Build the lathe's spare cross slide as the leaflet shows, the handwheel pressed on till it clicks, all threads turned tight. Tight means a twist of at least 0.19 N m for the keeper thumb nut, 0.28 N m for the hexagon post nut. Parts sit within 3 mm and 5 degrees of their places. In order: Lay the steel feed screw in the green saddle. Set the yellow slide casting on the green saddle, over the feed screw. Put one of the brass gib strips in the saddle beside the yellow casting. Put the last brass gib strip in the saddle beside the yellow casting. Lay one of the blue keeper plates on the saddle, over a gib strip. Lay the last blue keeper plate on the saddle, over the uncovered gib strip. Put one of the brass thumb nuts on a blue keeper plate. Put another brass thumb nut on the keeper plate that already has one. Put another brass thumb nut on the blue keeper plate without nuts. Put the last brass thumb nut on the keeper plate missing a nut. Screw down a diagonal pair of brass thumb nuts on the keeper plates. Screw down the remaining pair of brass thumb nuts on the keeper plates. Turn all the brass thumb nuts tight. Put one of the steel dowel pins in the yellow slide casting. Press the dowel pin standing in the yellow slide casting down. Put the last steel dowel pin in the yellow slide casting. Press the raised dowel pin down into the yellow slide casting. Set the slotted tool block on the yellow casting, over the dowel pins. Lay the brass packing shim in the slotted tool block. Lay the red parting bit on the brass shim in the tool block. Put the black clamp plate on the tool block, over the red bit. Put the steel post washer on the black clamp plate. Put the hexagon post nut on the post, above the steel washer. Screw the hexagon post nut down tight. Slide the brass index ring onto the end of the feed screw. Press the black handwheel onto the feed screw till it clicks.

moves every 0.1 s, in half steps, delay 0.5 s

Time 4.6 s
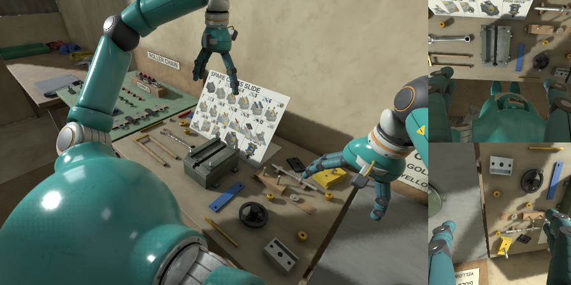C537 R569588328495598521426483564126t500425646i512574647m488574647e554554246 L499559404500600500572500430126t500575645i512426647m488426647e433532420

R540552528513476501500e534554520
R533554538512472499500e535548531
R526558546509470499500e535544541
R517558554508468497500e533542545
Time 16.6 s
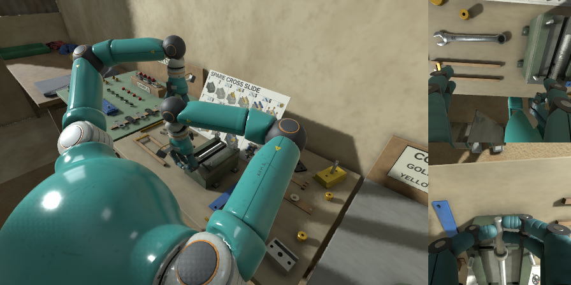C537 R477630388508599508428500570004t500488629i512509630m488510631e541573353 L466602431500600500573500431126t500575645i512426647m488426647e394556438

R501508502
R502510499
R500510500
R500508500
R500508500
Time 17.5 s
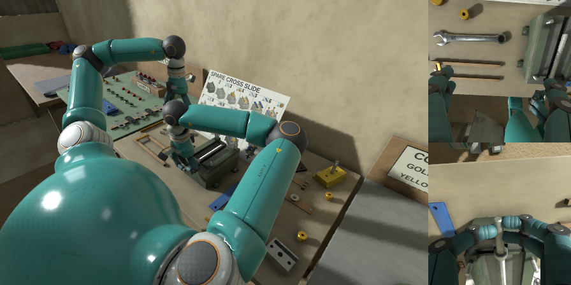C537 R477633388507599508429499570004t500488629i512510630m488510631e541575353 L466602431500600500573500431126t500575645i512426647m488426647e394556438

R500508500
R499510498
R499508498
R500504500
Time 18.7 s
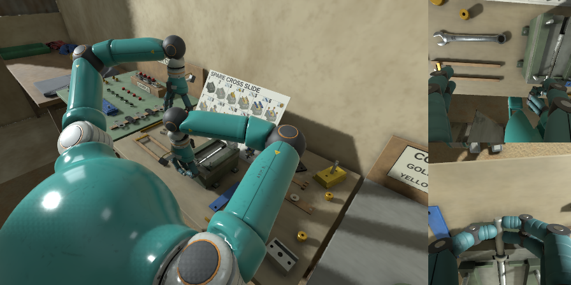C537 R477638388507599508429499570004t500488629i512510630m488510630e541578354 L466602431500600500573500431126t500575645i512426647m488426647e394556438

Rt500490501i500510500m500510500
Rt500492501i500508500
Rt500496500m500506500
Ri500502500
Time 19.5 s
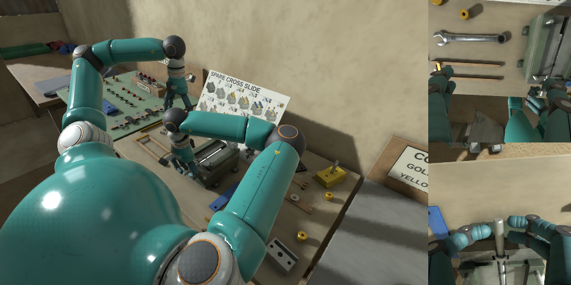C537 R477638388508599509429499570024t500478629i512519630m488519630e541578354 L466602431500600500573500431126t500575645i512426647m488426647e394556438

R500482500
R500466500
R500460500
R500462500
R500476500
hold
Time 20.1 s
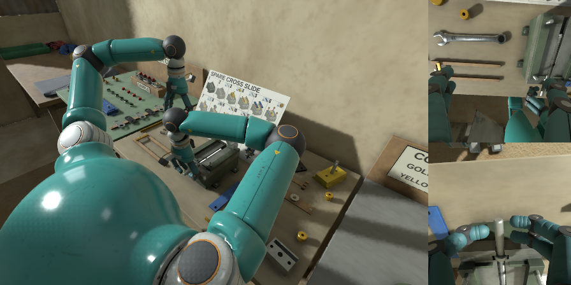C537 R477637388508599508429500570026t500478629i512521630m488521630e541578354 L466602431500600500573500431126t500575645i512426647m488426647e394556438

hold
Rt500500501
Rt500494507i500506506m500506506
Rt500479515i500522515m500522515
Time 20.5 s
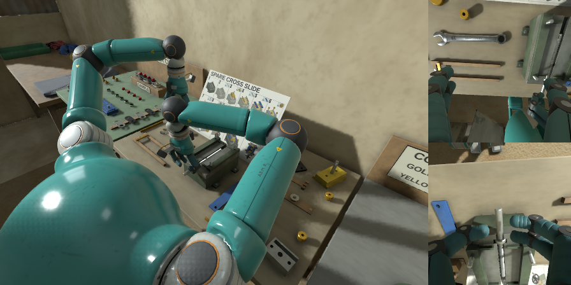C537 R477629388507599509429499570026t500478629i512521630m488521630e541573353 L466602431500600500573500431126t500575645i512426647m488426647e394556438

Rt500464517i500541517m500540517
Rt500459510i500545509m500545509
hold
Rt500481498i500515498
Rm500505499
hold
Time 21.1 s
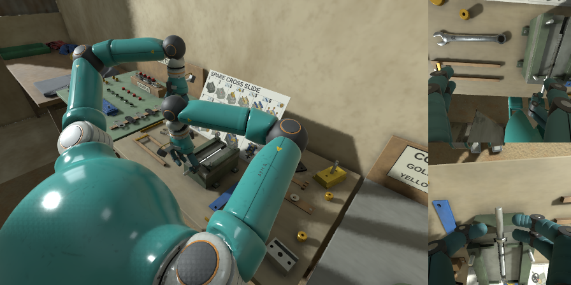C537 R477629388507599509429499570041t500471637i512528637m488529638e541573353 L466602431500600500573500431126t500575645i512426647m488426647e394556438

R503496500500502500500t500504500i500496500m500496500 L498502501t500496500i500504500m500504500
R513472498501510502500t500512500i500488500m500488500 L491508509t500488500i500512500m500512500
R531448495501522502500i500488500 L483516515t500488500i500512500m500512500
R562446487501544504500t500510499i500489499m500490499 L477522519t500490500i500511500m500511500
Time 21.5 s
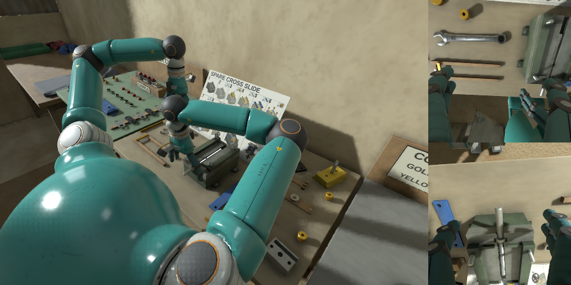C537 R477629388507599509429499570122t500432647i512571647m488571647e541573353 L466602431500600500573500431126t500575645i512426647m488426647e394556438

R590458482502564506500t500507499i500489499m500489499e564474434 L472528523t500493500i500511500m500511500
R609478480503576508500t500506500i500489500m500489500 L468534528t500494500i500511500m500511500
R614494480503580508500t500505500i500489500m500488500 L463534531t500495500i500511500m500511500
R615502478502582506500t500506500i500494500m500494500 L459536532t500494500i500511500m500511500
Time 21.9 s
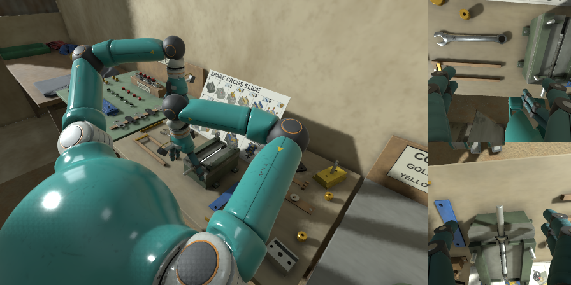C537 R478626388507599509431499572120t500431646i512568647m488568647e542572352 L466602432500600500573500431121t500570646i512431647m488431647e393557438

R614504480502582506500t500508500i500496500m500495500 L461536531500502500500t500493500i500511500m500511500
R616506480502584506500i500499500m500499500e547502414 L462538533t500492500i500511500m500511500
R618506479501584504500t500508501i500490500m500490500 L462538533t500491500i500512500m500512500
R615504478501582504500t500500499i500499500m500499500 L461538531t500491500i500512500m500512500
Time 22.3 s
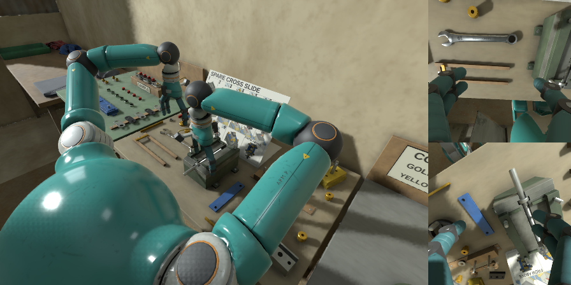C537 R493617385506600508462495592097t500441646i512555646m488556646e555567339 L460608436500600500573500431098t500559646i512444647m488444647e386561437

R614506480501580504500t500503500i500497500m500496500 L461538531t500491500i500512500m500512500
R616504480502582503500t500500499i500504500m500503500 L462536533t500491500i500513500m500513500
R614504480501582504500t500501500 L463536531t500489500i500513500m500513500
R614502480501582504500e508500453 L464532529t500488500i500507500m500507500
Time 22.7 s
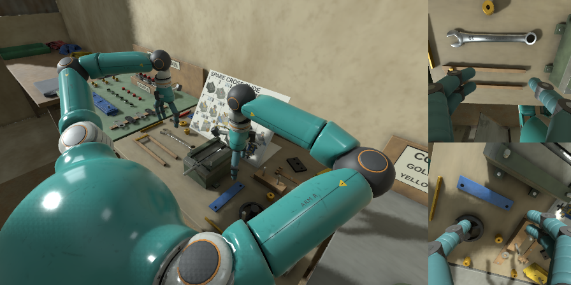C537 R519618380504600506525493597082t500448646i512547646m488547646e568569320 L452616443500600500572499431077t500552646i512457647m488457647e377566435

R615502481500580503500i500501500e505500462 L469528525t500487499i500506499m500506499
R615502481500580503500m500501500e503502470 L475524520t500487499
R614504480500582503500 L480520517t500496499i500504499m500504499
R616504480498584501500 L490512510t500485494i500514495m500514495
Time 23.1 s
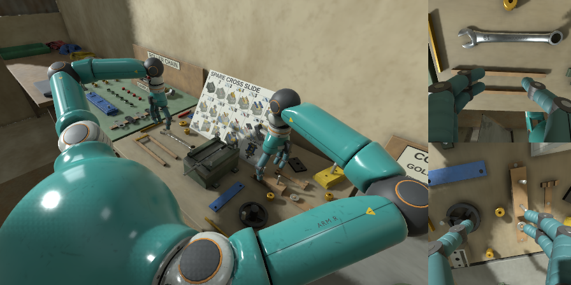C537 R546619376503600504578495563074t500452646i512543646m488543647e574571304 L443624450500600500572500431053t500541646i512471647m488471647e370569432

R616506480498582501500 L497504502t500495500i500501500m500501500
R615504481500580500500 Lt500498501
R612504481498578501500 Li500495502m500495502
R595504485498568501500 Lt500489496i500509497m500509497
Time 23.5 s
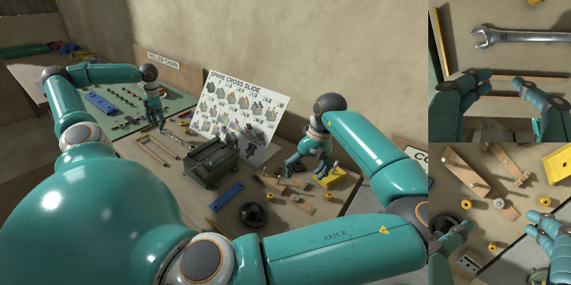C537 R571619371502600503600498505076t500453645i512546646m488545647e576571295 L435631456500600499572499431029t500527646i512481647m488481647e366572430

R575504488499554498500 Lt500499501i500499501m500499501
R541500495499530498500
R512498499 Li500494502
hold
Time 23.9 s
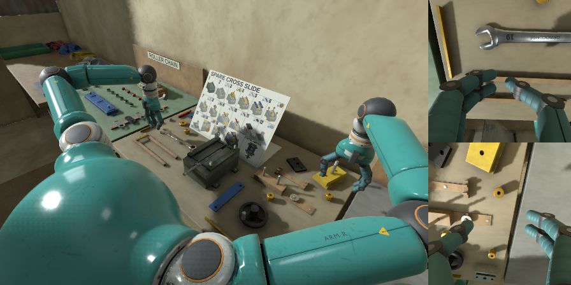C537 R601620366501600501578500437076t500453645i512546646m488546647e576573295 L433633457500600500572500431013t500517644i512486645m488486645e365572429

R500500500 Lt500501500
hold
B503504500
B509511500
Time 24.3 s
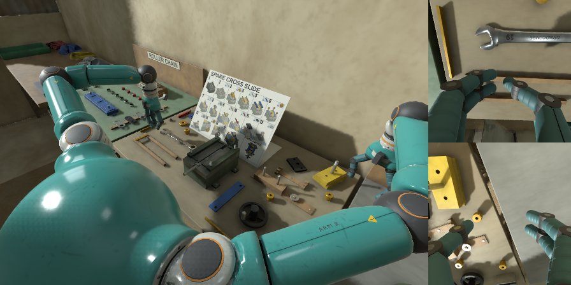C537 R617621363500600500547500412076t500453645i512546646m488546647e575575302 L434633457500600500572500431011t500515645i512487646m488487646e365572429

B515519501
B521525501
B525529501
B526531500
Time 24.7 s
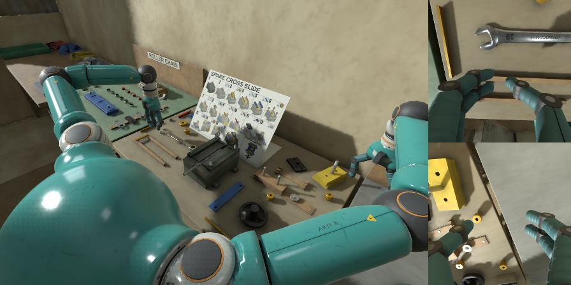C537 R617621363500600500546500411076t500453645i512546646m488546647e575574302 L433633457500600500572500431016t500517646i512484647m488484647e365572429

B525531500
B523528501
B519523501
B514517500
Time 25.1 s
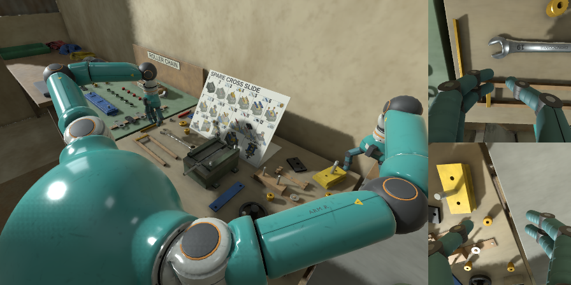C537 R616621370500600500547500412076t500453645i512546646m488546647e574574312 L432633464500600500572500431016t500517646i512484647m488484647e364572439

B508510500
hold
hold
hold
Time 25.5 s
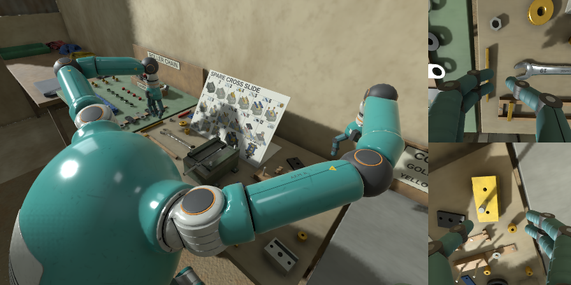C537 R614621389500600500547500412076t500453645i512546646m488546647e572574329 L430633483500600500572500431016t500517646i512484647m488484647e361572456

hold
hold
hold
hold
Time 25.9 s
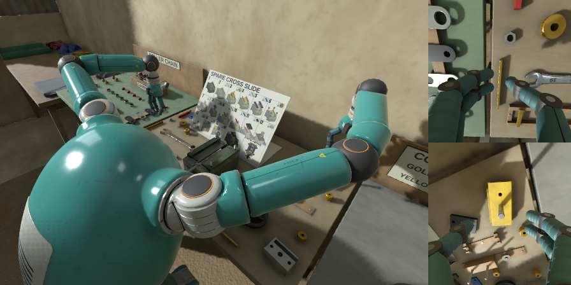C537 R613621398500600500547500412076t500453645i512546646m488546647e571574336 L429633491500600499573500431016t500517646i512484647m488484647e361572463

R502522499
R502546499
R502558499
R500560500
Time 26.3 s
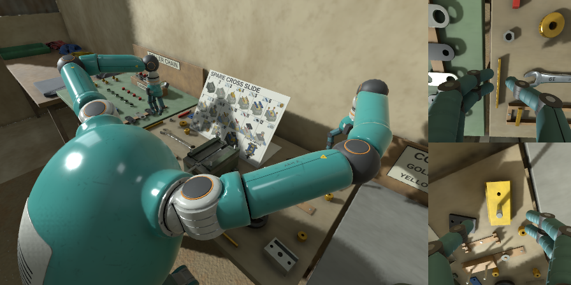C537 R613621397500600500547500412076t500453645i512546646m488546647e572574336 L429633490500600500572500431016t500517646i512484647m488484647e361572462

R500562500
R500560500
R500552500
R500538500
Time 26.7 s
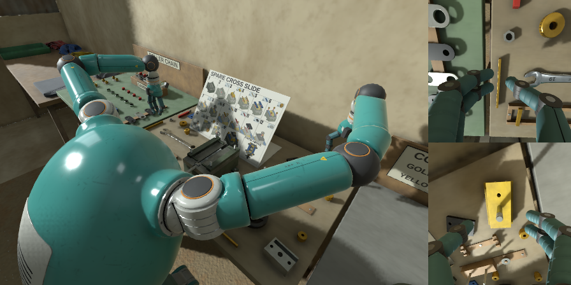C537 R613626397500600500547500412076t500453645i512546646m488546647e572577335 L429633490500600500572500431016t500517646i512484647m488484647e361572462

R500520500
hold
R500500500
hold
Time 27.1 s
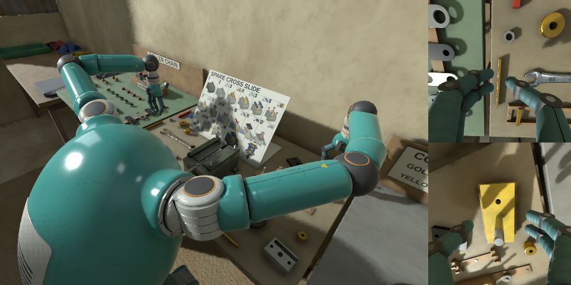C537 R613639397500600500547500412076t500453645i512546646m488546647e573582334 L429633490500600500572500431016t500517646i512484647m488484647e361572462

Rt500504500i500496500m500496500
Rt500512500i500488500m500488500
R500500500i500488500m500488500
Rt500512500i500488500m500488500
Rt500512500i500488500m500488500
Rt500512500i500489500m500489500
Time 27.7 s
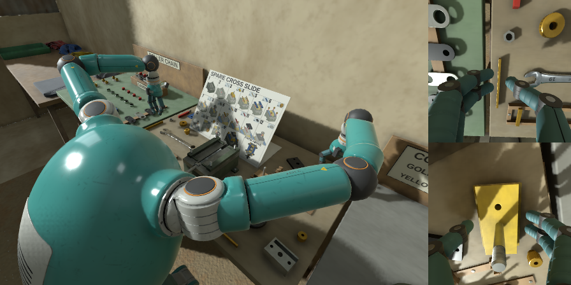C537 R613645397500600500547500412076t500453645i512546646m488546647e574585333 L429633491500600500573500431016t500517646i512484647m488484647e361572462

Rt500510497i500493498m500492498
Rt500527490i500481494m500480494
Rt500541480i500469488m500469488
Rt500541480i500468488m500468488
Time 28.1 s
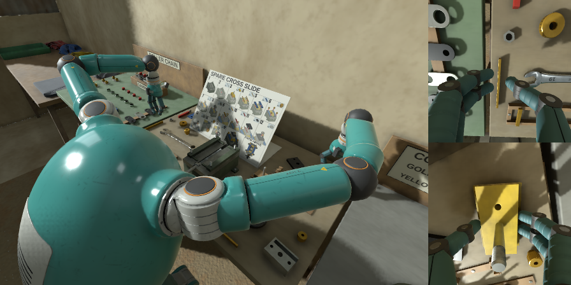C537 R613645397500600500547500412050t500466646i512533647m488533647e574585333 L429633491500600500573500431016t500517646i512484647m488484647e361572462

R497494500t500542479i500466487m500465487 L500504500
R488470497 L500528500
R471444494502498499500 L500548500
R443426492503496498500 L497534500
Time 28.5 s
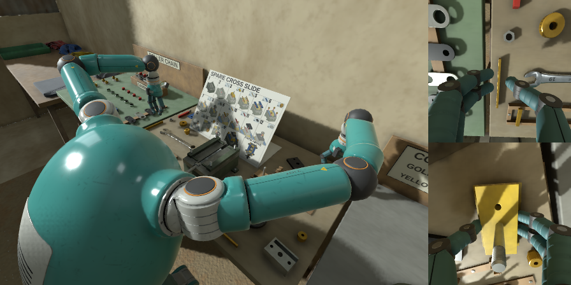C537 R613645397500600500547500412046t500468645i512531646m488531647e574585333 L429633491500600500573500431016t500517646i512484647m488484647e361572462

R415422488502494499500 L496512498
R403436486500492500500
R404446490501492502500
R404452493500492503500e494472477
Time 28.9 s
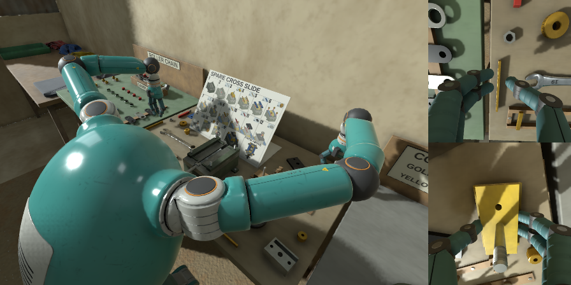C537 R612643396500600499547499412045t500469645i512531646m488531647e574584333 L429637491500600499573500431016t500517646i512484647m488484647e361572462

R405452495500494500500e493472487
R400456498500494500500e494478492
R400460501500492500500e496482501
R400466505498492501500e495480511
